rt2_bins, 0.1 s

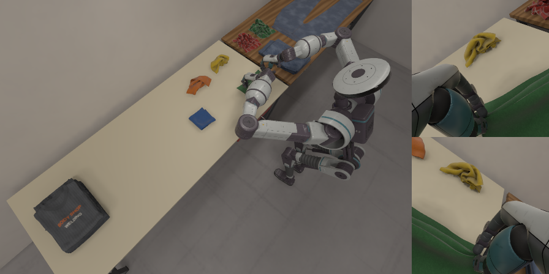R 727 -144 880, 3 0 -100, 100 0 3, 1, tips 22 48 152, 30 70 154, 6 70 153. L 723 81 877, 3 1 -100, -100 0 -3, 0, tips 21 -50 151, 29 -71 154, 6 -69 153. Base. Camera 270 1105 2178, 27 -33 -90, -74 -68 2

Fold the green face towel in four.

0 131 128 126 128 128 128 255 128 128 128 128 128 128 128 128 128 130 128 126 128 128 128 255 128 128 128 128 128 128 128 128 128 128 128 128
